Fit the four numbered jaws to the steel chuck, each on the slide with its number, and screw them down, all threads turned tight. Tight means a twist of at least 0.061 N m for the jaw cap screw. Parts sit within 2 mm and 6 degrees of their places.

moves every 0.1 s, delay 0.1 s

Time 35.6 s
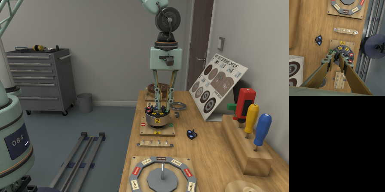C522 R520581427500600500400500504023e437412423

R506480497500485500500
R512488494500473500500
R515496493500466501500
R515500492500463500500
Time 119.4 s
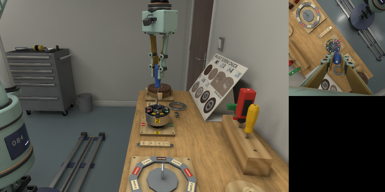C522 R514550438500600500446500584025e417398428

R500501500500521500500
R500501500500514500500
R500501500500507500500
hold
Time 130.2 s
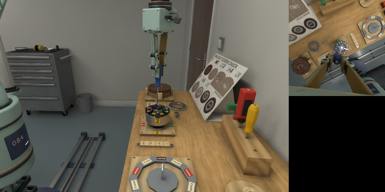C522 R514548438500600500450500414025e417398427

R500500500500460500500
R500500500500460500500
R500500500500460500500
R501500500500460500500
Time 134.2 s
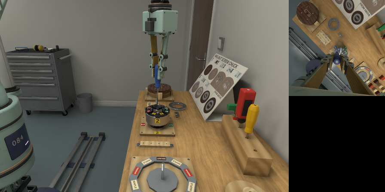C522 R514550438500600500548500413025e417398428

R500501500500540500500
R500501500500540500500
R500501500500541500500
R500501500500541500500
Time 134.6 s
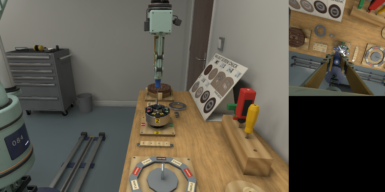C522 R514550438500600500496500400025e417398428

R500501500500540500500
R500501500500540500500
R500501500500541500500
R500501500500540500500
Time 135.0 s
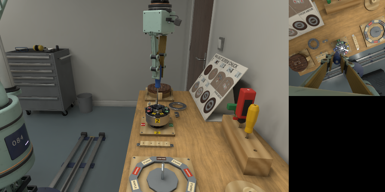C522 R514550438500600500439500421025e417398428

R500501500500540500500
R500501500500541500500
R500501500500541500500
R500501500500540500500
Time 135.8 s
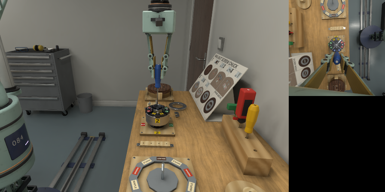C522 R514550438500600500405500531025e417398428

R500501500500540500500
R500501500500539500500
R500501500500535500500
R500501500500529500500
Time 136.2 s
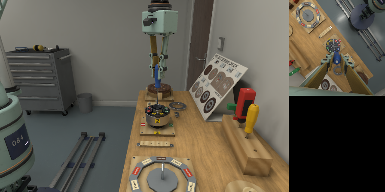C522 R514550438500600500446500584025e417398428

R500501500500521500500
R500501500500514500500
hold
hold
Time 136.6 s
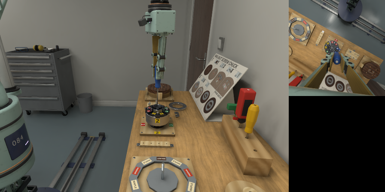C522 R514550438500600500471500596025e417398428

R501501500500500500500
hold
hold
R500501500500493500500
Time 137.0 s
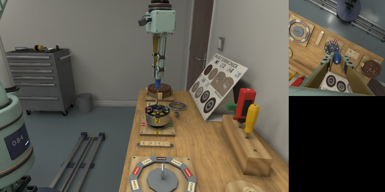C522 R514550438500600500473500596025e418398428

R500500500500486500500
R500497500500482500500
R500494500500479500500
R499494500500473500500
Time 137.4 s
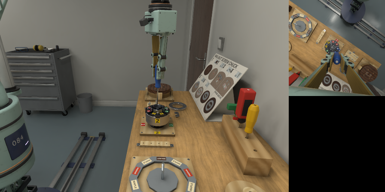C522 R514549438500600500453500588025e417398428

R500498500500468500500
R500500500500465500500
R500500500500464500500
R500500500500465500500
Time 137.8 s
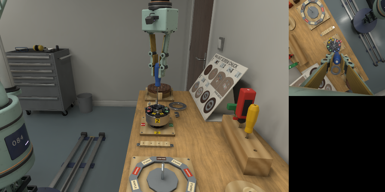C522 R514548438500600500421500561025e417398427

R500500500500465500500
R500501500500465500500
R500502500500467500500
R500503500500479500500
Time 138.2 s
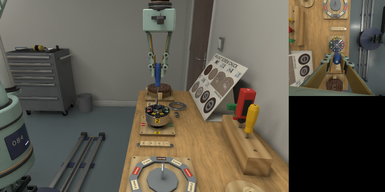C522 R514548438500600500400500506025e417398428

R500504500
R500503500
R500501500500500500500
hold
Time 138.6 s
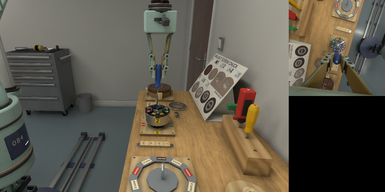C522 R514550438500600500400500493025e418398428

hold
R500500500500513500500
R500501500500525500500
R500501500500529500500
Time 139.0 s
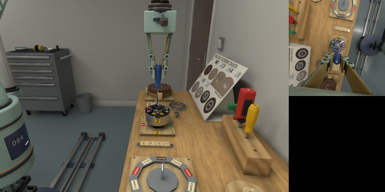C522 R514550438500600500400500506025e417398428

R500501500500529500500
R500501500500530500500
R500501500500530500500
R500501500500529500500
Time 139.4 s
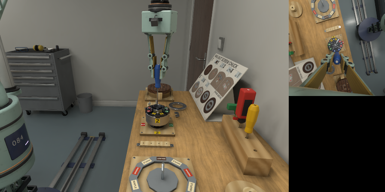C522 R514550438500600500416500554025e417398428

R500501500500527500500
R500501500500521500500
R500501500500514500500
R500501500500508500500
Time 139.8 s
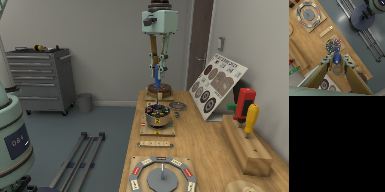C522 R514550438500600500436500577025e417398428

hold
hold
R500501500500494500500
R500500500500486500500
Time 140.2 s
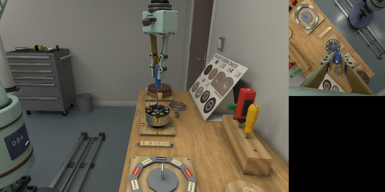C522 R514550438500600500436500577025e417398428

R500498500500477500500
R500494500500473500500
R500489500500477500500
R499487499500480500500
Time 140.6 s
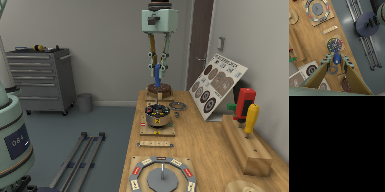C522 R514548438500600500415500553025e417398427

R498490498500474500500
R498495498500466500500
R497498498500463500500
R497499497499463500500
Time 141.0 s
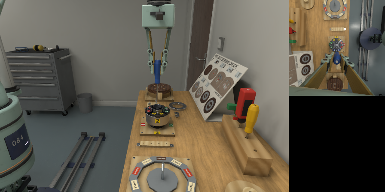C522 R513545437500600500401500512025e414396427

R497498497499462500500
R498498498500462501500
R498499497500462501500
R497499497500462500500
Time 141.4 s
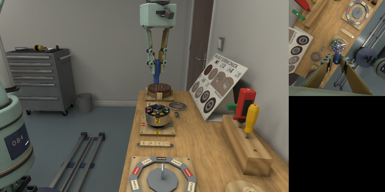C522 R512544436500600500410500456025e413395427

R497498497500462500500
R497498497500463500500
R497499497500463500500
R497498498500462500500
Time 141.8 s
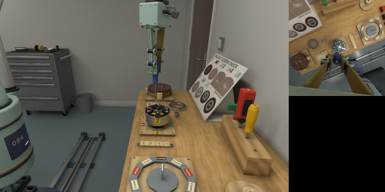C522 R511544435500600500455500411025e412395426

R497498498499462500500
R498499497499462501500
R497498497500462501500
R497498497500462500500
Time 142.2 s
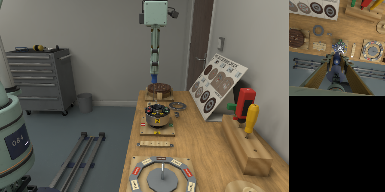C522 R510543434500600500511500401025e411394425

R497499498500462500500
R497499498500462500500
R498500497500462500500
R497500497500465500500
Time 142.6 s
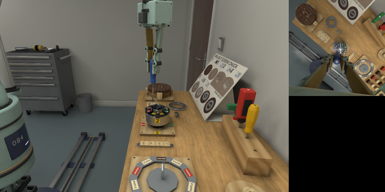C522 R508543433500600500558500419025e410394425

R499500499500478500500
hold
R500500500
R500500500500500500500
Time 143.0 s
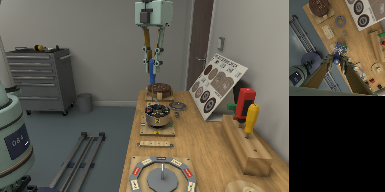C522 R508543432500600500578500437025e409393424

hold
R500500500500497500500
R498500499500483500500
R497501498500469500500
R497501497500463500500
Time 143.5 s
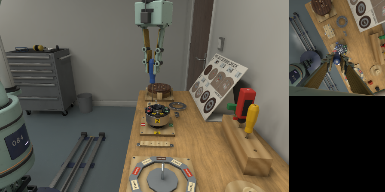C522 R507543432500600500588500452025e409393424

R497501497500463500500
R497501497500463500500
R497501498500462500500
R497501498500462500500
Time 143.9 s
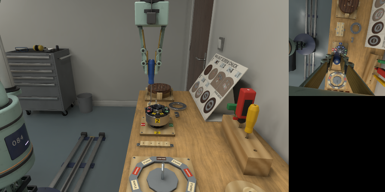C522 R506543431500600500600500507025e408393424

R497500497499462500500
R497500497499462500500
R498501497500462500500
R497501497500462500500
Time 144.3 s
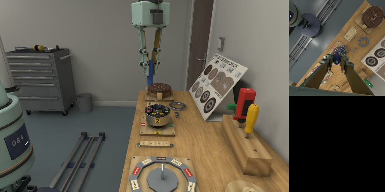C522 R505544430500600500579500561025e408392423

R497501497500463500500
R497500498500462500500
R498501497500464501500
R498504498500473501500
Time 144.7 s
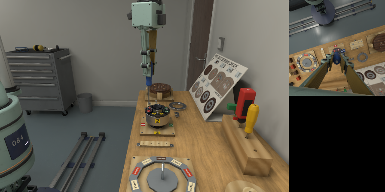C522 R504544429500600500540500592025e407392423

R499507499500484500500
R499506500500493500500
hold
hold
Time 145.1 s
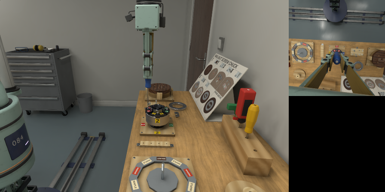C522 R503546428500600500512500599025e408392423

R500499500500500500500
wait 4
R500500500500499500500
hold
hold
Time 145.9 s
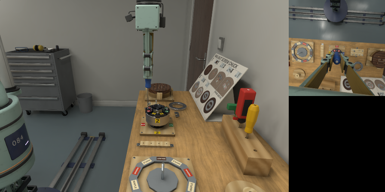C522 R503546428500600500512500599025e408392423

R500501500
R500502500
R500503500
R500503500
R500503500
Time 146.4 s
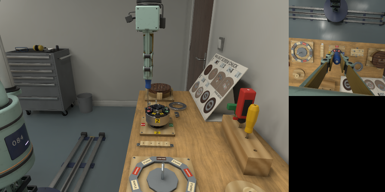C522 R503547428500600500512500599025e408393423

R500503500
R500503500
R500502500
R500501500
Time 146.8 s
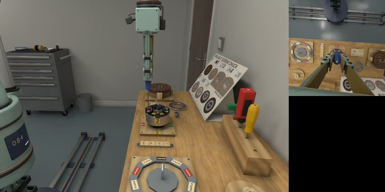C522 R503549428500600500512500599025e409393423

hold
hold
R500501500500518500500
R500501500500535500500
R500501500500541500500
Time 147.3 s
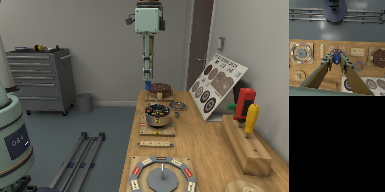C522 R503549428500600500529500596025e409393423

R500501500500541500500
R500501500500541500500
R500501499500541500500
R500501500500541500500
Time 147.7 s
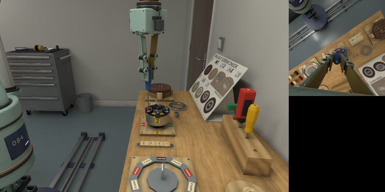C522 R503549428500600500575500566025e409393423

R500501500500541500500
R500501500500541500500
R500501500500541500500
R500501500500541500500
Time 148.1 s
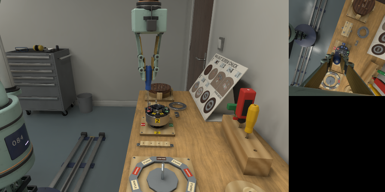C522 R503549428500600500600500502025e409393423

R500501500500541500500
R500501500500541500500
R500501500500541500500
R500501500500541500500
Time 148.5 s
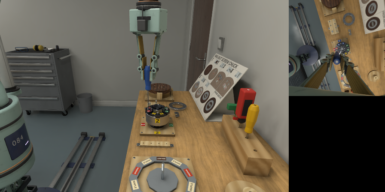C522 R503549428500600500582500443025e409393423

R500501500500541500500
R500501499500541500500
R500501499500541500500
R500501500500541500500
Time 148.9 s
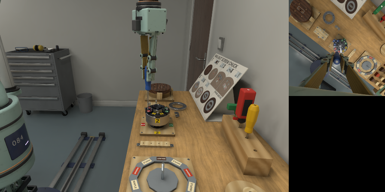C522 R503549428500600500541500409025e409393423

R500501500500541500500
R500501500500541500500
R500501500500541500500
R500501500500541500500
